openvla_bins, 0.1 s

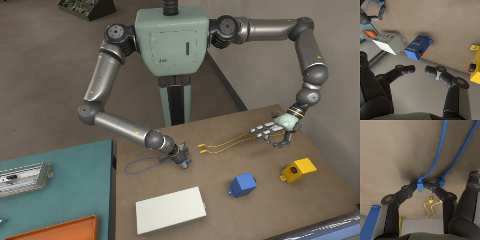R 32 217 860, 40 49 77, -26 -74 61, 12, tips 0 -15 144, 23 99 133, 0 15 146, -23 98 132. L 387 107 691, -47 84 26, 87 40 27, 18, tips 0 19 129, 23 -103 129, 0 -17 131, -23 -103 129. Base. Camera 1643, -4 -63 -78

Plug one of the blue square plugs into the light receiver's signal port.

128 128 128 128 128 128 46 128 127 128 128 128 128 128 129 128 128 128 128 128 128 128 128 128 128 35 128 128 128 128 128 128 128 128 128 128 128 128 128 128 128
